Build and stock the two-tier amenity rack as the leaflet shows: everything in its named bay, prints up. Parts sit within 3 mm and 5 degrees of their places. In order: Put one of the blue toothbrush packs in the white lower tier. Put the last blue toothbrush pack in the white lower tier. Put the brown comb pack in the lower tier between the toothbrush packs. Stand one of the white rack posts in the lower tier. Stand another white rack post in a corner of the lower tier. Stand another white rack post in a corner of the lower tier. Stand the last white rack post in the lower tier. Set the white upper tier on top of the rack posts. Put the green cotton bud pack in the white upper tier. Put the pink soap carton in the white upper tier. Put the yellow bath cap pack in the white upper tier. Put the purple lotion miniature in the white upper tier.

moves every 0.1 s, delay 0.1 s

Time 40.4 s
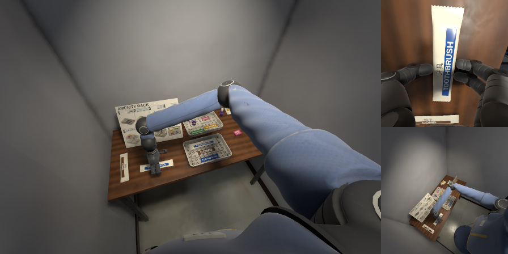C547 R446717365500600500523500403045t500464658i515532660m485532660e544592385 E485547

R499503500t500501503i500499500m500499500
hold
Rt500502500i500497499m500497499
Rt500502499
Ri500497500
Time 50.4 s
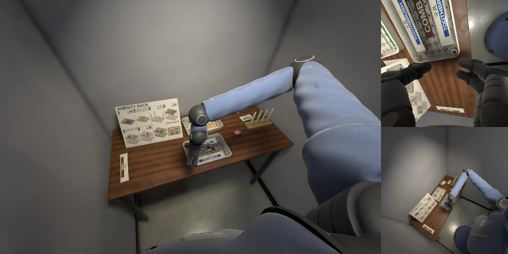C547 R499685367488596525494525403056t500460669i515538668m485538668e606564381 E485547

R444501495497518509500t500499497i500501498m500501498
R444502495496518509500t500500499i500500499m500500499
R444504495496519509500t500500498i500501499m500500499
R444505496496519509500e459515506
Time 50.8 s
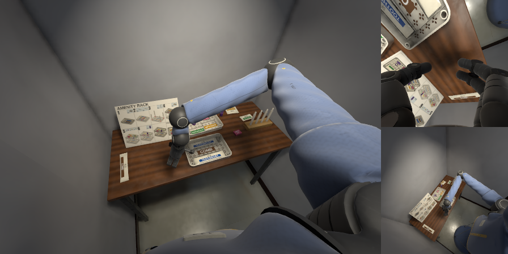C547 R476686366483595525466518408055t500460665i515538666m485538666e586569386 E485547

R445505496495518508500
R446505496495518508500
R445507496495519508500
R446507496495518508500e463518499
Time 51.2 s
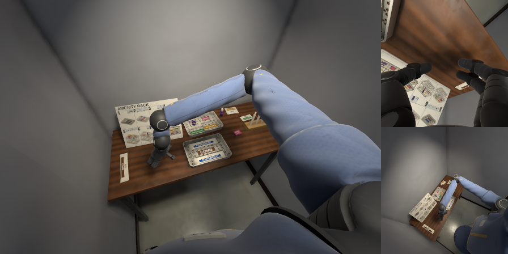C547 R453689364479595524440507420055t500461665i515538666m485538666e567576388 E485547

R446508496495517508500
R446508496495517507500
R446510496494516506500
R445509497493515505500e463520493
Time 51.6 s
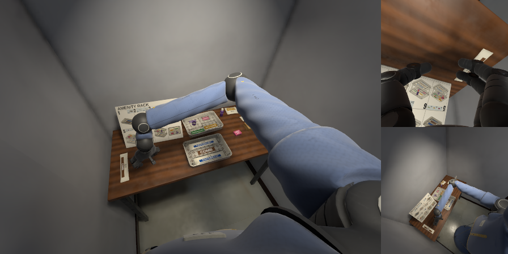C547 R431693363476595522422494438055t500461665i515538666m485538666e549584387 E485547

R446511497493514504500e460518491
R446511497494513504500e459518489
R450512496496511503500e462518488
R455510496497509503500e464515488
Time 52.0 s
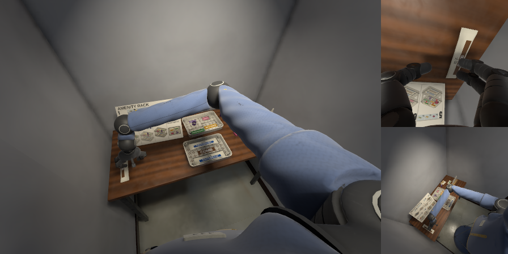C547 R408698362475595517411485456055t500460665i515538666m485538666e531591383 E485547

R466508497499507502500
R478505498500504502500
R489502499
hold
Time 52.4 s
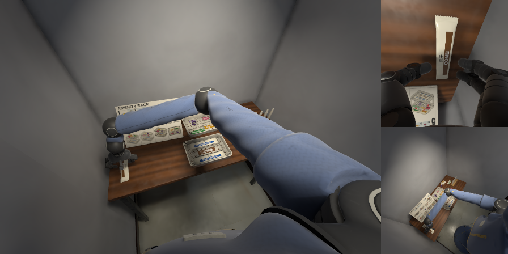C547 R396701361475595517408482465055t500461665i515538666m485538666e519596379 E485547

hold
hold
hold
R499499498
hold
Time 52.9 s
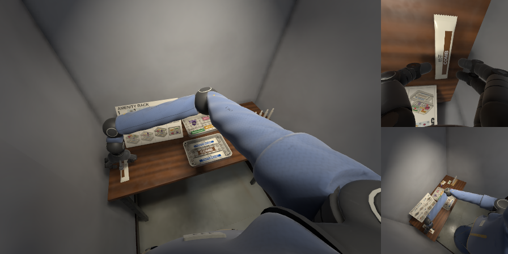C547 R395701361474595517408481464055t500461665i515538666m485538666e519596379 E485547

hold
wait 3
R500500499
hold
hold
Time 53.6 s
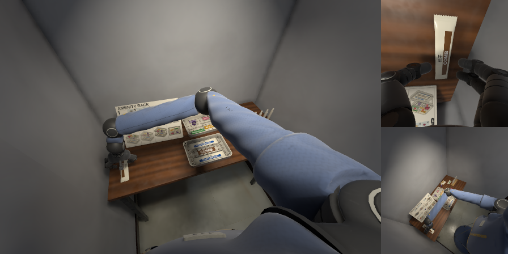C547 R396702361474595517408481464055t500460665i515538666m485538666e519596379 E485547

hold
R496507502496500493500
R493516504491500486500
R491523505488500482500e442488483
R492525505489500482500e441485480
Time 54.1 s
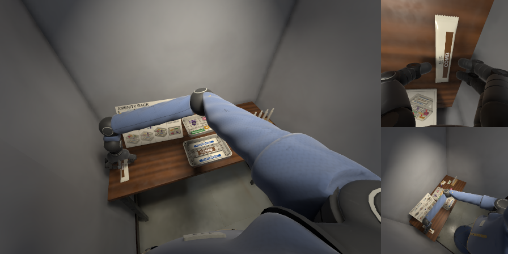C547 R394705362483598511407488465055t500460665i515539666m485538666e511596376 E485547

R495521504493500488500e458494483
R499518500t500502497i500496494m500496494
R502511500t500504494i500495494
R501505500500500500500i500495495m500496495
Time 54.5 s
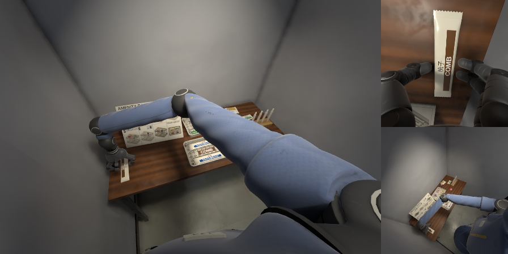C547 R394715363500600500406500466054t500461664i515538665m485537665e496594370 E485547

R500504499t500503497i500496498m500496498
R499503499i500495500m500495500
R499503499t500501500i500495500m500495500
R499503499t500498503i500495500m500499500
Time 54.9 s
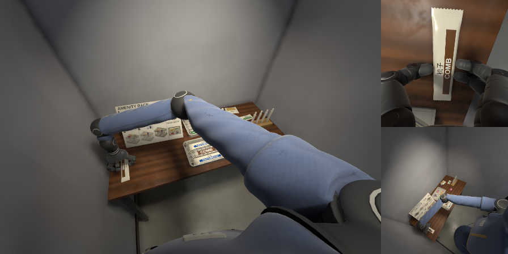C547 R393717363500600500406500466045t500465658i515532660m485532660e494595369 E485547

Rt500500502i500501500
R501503499t500502502i500499500m500499500
hold
Rt500503500i500498500m500497500
R500503499
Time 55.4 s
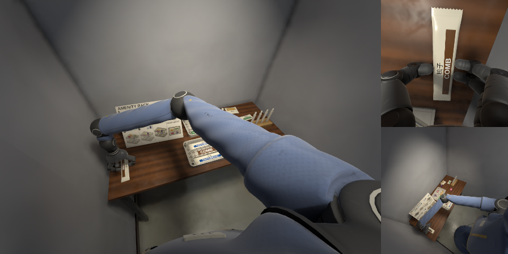C547 R393717364501600500406501466043t500465659i515530660m485530660e494595370 E485547

R500501499
R500498499
R500497499
R500496499t500504498i500496499m500496499
R500495499
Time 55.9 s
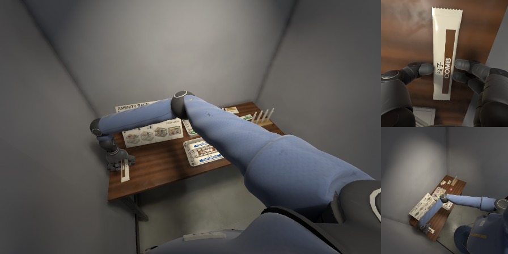C547 R393716363500600500406500466040t500466659i515529660m485529660e495595370 E485547

R501492499t500503499
R504484499501499501500
R509475501502497502500e513477513
R522470504505494506500i500497500e531465524
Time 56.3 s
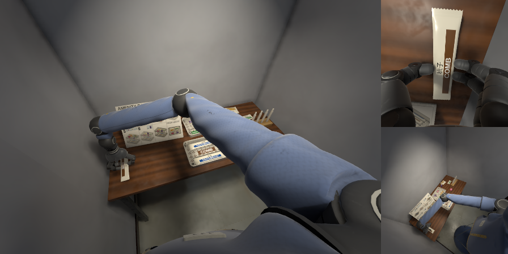C547 R395712363499600501406500465039t500467658i515528660m485528660e496593371 E485547

R535468506509491509500e553465530
R547472507512488511500e570475530
R552476508514486512500e579483526
R554483509513485508500e576496518
